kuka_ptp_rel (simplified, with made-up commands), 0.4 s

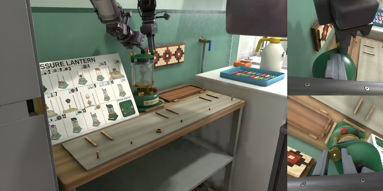R joints 104 -9 -129 46 -75 41 111, 586 -27 272, -10 -6 -99, -53 85 0, 24. L joints 82 47 -101 90 -20 26 -114, 587 38 290, 21 -85 -49, -97 -23 0, 0. Torso joints 839. Base. Camera -243 740 433, 72 -61 -33, -65 -76 0

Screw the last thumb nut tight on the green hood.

R: PTP_REL {A1 0.00, A2 1.53, A3 1.36, A4 1.07, A5 0.61, A6 -0.38, A7 12.27}
R: GRIP(39.5)
L: PTP_REL {A1 0.03, A2 0.07, A3 0.01, A4 0.05, A5 -0.02, A6 0.03, A7 0.01}
